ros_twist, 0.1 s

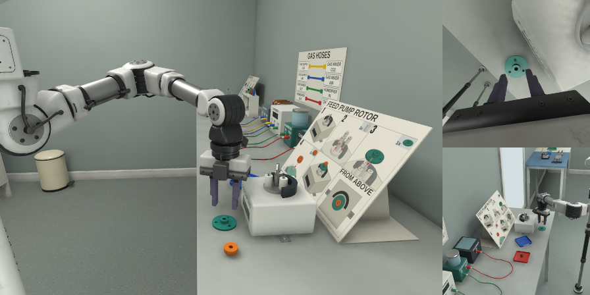R 493 -351 60, 0 0 -100, 20 -98 0, 40. Camera 4 -609 382, 83 46 -31, 48 -88 1

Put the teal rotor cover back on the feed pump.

twist: {linear: {x: -0.010, y: -0.004, z: -0.123}, angular: {x: 0.00, y: 0.00, z: 0.00}}
gripper: {position: 0.040}
